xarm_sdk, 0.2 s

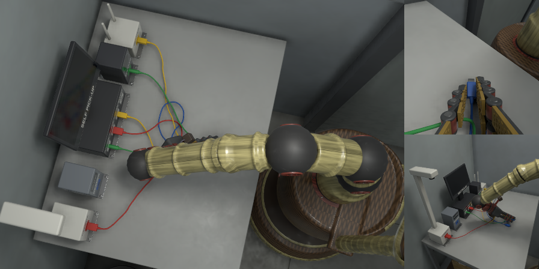R 440 47 27, -55 -53 -64, -78 60 18, 16. Camera 393 317 1491, 6 -19 -98, -94 -33 0
arm.set_servo_cartesian([440.5, 46.5, 27.1, 164.3, -48.0, -115.6])
arm.set_gripper_position(100)

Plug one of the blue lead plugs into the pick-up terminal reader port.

arm.set_servo_cartesian([442.2, 46.3, 34.4, 165.3, -48.1, -115.4])
arm.set_gripper_position(0)
